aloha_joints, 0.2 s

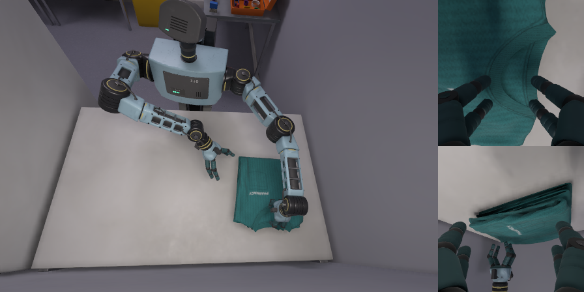R joints 115 -1 -111 99 84 -33 -45, 410 210 166, 27 58 -77, -91 42 0, 112, tips 19 -66 131, 19 66 131, -19 66 131, -19 -66 131. L joints 83 47 -78 43 -98 91 0, 580 473 101, 0 0 -100, 100 9 0, 51, tips 19 33 131, 19 -34 131, -19 -34 131, -19 33 131. Torso joints 652. Base. Camera 752 157 1056, -44 3 -90, -12 99 9
[1.452, 0.826, -1.370, 0.754, -1.709, 1.582, 0.008, 0.45, 0.019, 0.033, 0.131, 0.019, -0.034, 0.131, -0.019, -0.034, 0.131, -0.019, 0.033, 0.131, 2.005, -0.020, -1.941, 1.721, 1.458, -0.577, -0.784, 1.00, 0.019, -0.066, 0.131, 0.019, 0.066, 0.131, -0.019, 0.066, 0.131, -0.019, -0.066, 0.131, 0.652, 0.000, 0.000, 0.000]

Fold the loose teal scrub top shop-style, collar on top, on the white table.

[1.421, 0.827, -1.371, 0.756, -1.706, 1.550, 0.009, 0.46, 0.019, 0.034, 0.131, 0.019, -0.034, 0.132, -0.019, -0.034, 0.132, -0.019, 0.033, 0.132, 2.005, -0.020, -1.941, 1.721, 1.458, -0.577, -0.784, 1.00, 0.019, -0.065, 0.131, 0.019, 0.065, 0.132, -0.019, 0.066, 0.131, -0.019, -0.066, 0.131, 0.652, 0.000, 0.000, 0.000]
